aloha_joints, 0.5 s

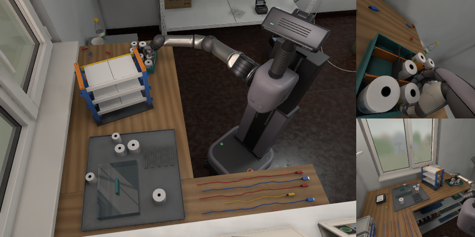R joints 129 107 57 62 -128 -61 47, 259 -746 59, 0 0 -100, 14 -99 0, 45, tips 12 10 105, 20 67 106, 4 67 105, -8 36 48. Torso joints 703. Base. Camera 896 322 1207, -35 -42 -84, -77 64 0
[2.248, 1.864, 0.995, 1.076, -2.228, -1.073, 0.816, 0.55, 0.012, 0.010, 0.105, 0.020, 0.067, 0.106, 0.004, 0.067, 0.105, -0.008, 0.036, 0.048, 0.703, 0.000, 0.000, 0.000]

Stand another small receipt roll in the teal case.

[2.240, 1.857, 1.167, 1.111, -2.270, -1.214, 0.747, 0.59, 0.012, 0.009, 0.105, 0.020, 0.069, 0.106, 0.005, 0.069, 0.105, -0.008, 0.034, 0.055, 0.703, 0.000, 0.000, 0.000]
